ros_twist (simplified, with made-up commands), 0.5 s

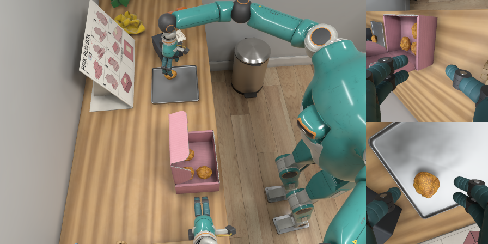R 579 -435 84, 0 0 -100, 51 86 0, 72, tips 0 -45 145, 12 44 147, -12 44 146. L 573 244 159, -7 -71 -71, 6 70 -71, 50, tips 0 34 146, 12 -33 147, -12 -33 147. Base. Camera 622 530 1115, -4 -54 -84, -99 15 -5

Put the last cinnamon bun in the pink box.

right_twist: {linear: {x: 0.009, y: -0.008, z: -0.018}, angular: {x: 0.01, y: 0.00, z: 0.00}}
right_gripper: {position: 0.069}
right_thumb: {thumb_x: 0.000, thumb_y: 0.004, thumb_z: 0.000}
right_index: {index_x: 0.000, index_y: -0.003, index_z: 0.000}
right_middle: {middle_x: 0.000, middle_y: -0.003, middle_z: 0.000}
left_twist: {linear: {x: 0.000, y: 0.000, z: 0.000}, angular: {x: 0.00, y: 0.00, z: 0.00}}
left_gripper: {position: 0.050}
left_thumb: {thumb_x: 0.000, thumb_y: 0.000, thumb_z: 0.000}
left_index: {index_x: 0.000, index_y: 0.000, index_z: 0.000}
left_middle: {middle_x: 0.000, middle_y: 0.000, middle_z: 0.000}
cmd_vel: {linear: {x: 0.000, y: 0.000}, angular: {z: 0.000}}
